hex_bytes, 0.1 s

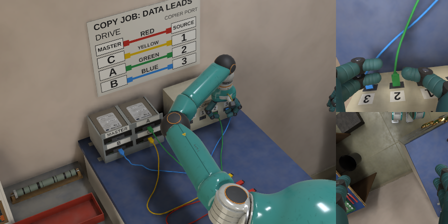R 517 966 1210, 0 100 0, -100 0 -4, 126, tips 0 -75 146, 12 74 147, -12 74 147. L 155 1226 1480, 0 100 5, -96 1 -28, 26, tips 0 22 129, 12 -21 131, -12 -22 131. Base. Camera 1290, -2 63 78, 100 4 0

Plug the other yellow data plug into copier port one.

80080080080080080000080080080080080080080080080093B8207F67FE83792FCBC800800800800800800800800800800800800
